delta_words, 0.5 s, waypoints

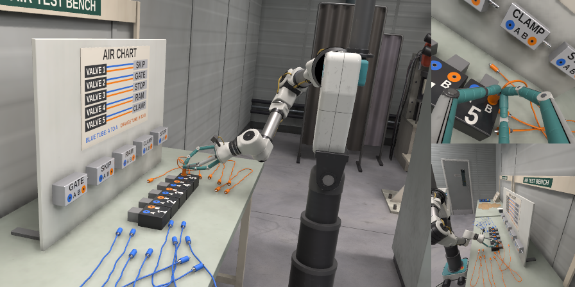R -79 523 1565, -86 46 22, 22 -7 97, 0, tips 0 -11 199, 1 2 200, -5 5 197. Base. Camera 607, 2 26 97, 100 -7 0

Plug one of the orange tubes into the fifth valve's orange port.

R right 1 down 2 tipright 1 close 1t500507498i490493496m503496499 B500500500
